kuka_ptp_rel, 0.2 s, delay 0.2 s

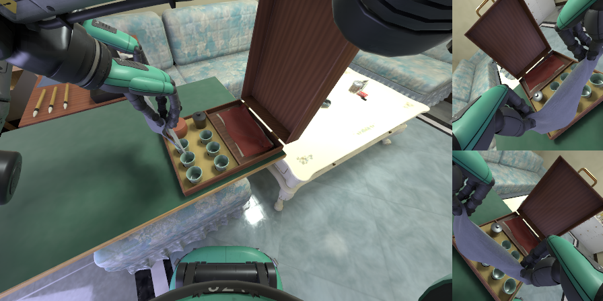R joints 130 -12 -96 84 -87 109 -45, 416 134 993, 0 1 -100, 71 -70 0, 0, tips 14 39 125, 22 52 126, 4 53 126, -12 47 122, -28 49 110. L joints 71 42 -24 87 85 -101 -37, 560 234 990, 0 0 -100, -36 93 1, 0, tips 15 -38 126, 22 -51 126, 4 -53 127, -13 -47 122, -28 -49 109. Torso joints 179. Base. Head 0 42. Camera 173 -2 1212, 59 0 -81, 0 -100 0

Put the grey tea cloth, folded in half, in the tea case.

R: PTP_REL {A1 0.01, A2 -0.80, A3 -0.04, A4 -0.86, A5 0.01, A6 0.16, A7 -0.17}
R: GRIP(0.5)
L: PTP_REL {A1 -0.34, A2 0.37, A3 0.37, A4 -0.01, A5 0.31, A6 0.03, A7 -0.36}
SET_base({forward 11.0, left -22.5, turn_left -2.11})
